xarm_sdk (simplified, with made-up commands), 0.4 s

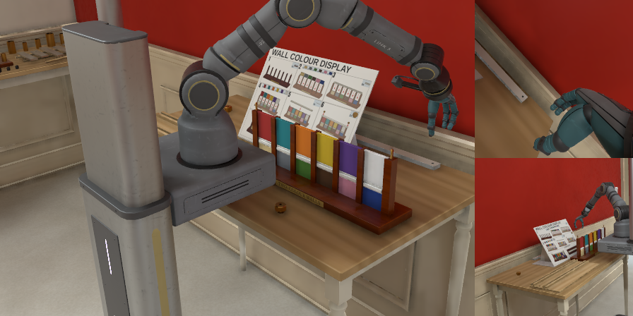R 551 -268 943, 0 2 -100, 100 2 0, 52, tips 12 7 105, 18 71 105, 4 71 105. Base. Camera -616 -974 1461, 56 72 -41, 78 -63 -5
arm.set_servo_cartesian([551.1, -268.4, 943.4, 179.7, -1.3, 91.1])
arm.set_gripper_position(550)
arm.move_thumb(12.2, 6.7, 104.7)
arm.move_index(17.9, 71.4, 105.4)
arm.move_middle(4.0, 71.5, 105.4)
base.move(0.0, 0.0, 0.0)

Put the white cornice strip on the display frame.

arm.set_servo_cartesian([620.3, -188.4, 871.1, 180.1, -0.4, 89.5])
arm.set_gripper_position(552)
arm.move_thumb(12.3, 6.5, 104.7)
arm.move_index(18.0, 71.5, 105.4)
arm.move_middle(4.0, 70.9, 105.4)
base.move(0.1, -0.1, 0.0)
